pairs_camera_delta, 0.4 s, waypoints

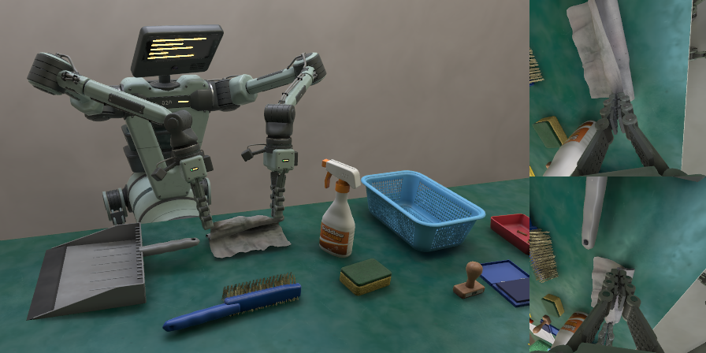R -139 107 1067, 23 95 21, -32 -13 94, 1. L 31 87 1132, -2 98 19, -37 -19 91, 1. Camera 595, 4 -91 -40

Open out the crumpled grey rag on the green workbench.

R: position x=+13 y=+33 z=-21 rotation rx=-1.1 ry=+1.9 rz=+0.2 grip=-1 | L: position x=+12 y=+32 z=-21 rotation rx=-1.7 ry=-13.7 rz=-4.3 grip=-1
